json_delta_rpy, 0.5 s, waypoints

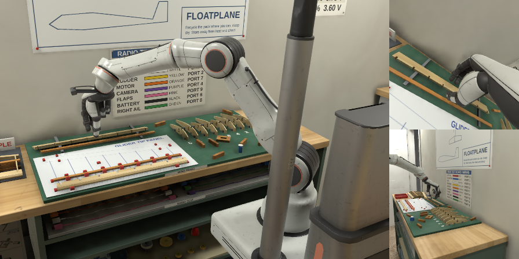R 725 384 62, 4 0 -100, 100 2 4, 34, tips 21 39 177, 34 94 178, 9 94 178, -14 57 94, -30 56 84. Camera -654 720 669, 80 -45 -40, -47 -88 4

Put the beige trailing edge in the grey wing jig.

{"arm": {"position": {"x": 10.4, "y": 2.6, "z": -2.4}, "rotation": {"roll": -0.3, "pitch": 5.3, "yaw": 0.0}, "thumb": {"thumb_x": 0.1, "thumb_y": -0.2, "thumb_z": 0.0}, "index": {"index_x": 0.0, "index_y": -0.5, "index_z": 0.0}, "middle": {"middle_x": -0.1, "middle_y": 0.8, "middle_z": -0.5}, "ring": {"ring_x": -0.1, "ring_y": 0.1, "ring_z": 0.6}, "little": {"little_x": 0.5, "little_y": -0.3, "little_z": -0.7}}}
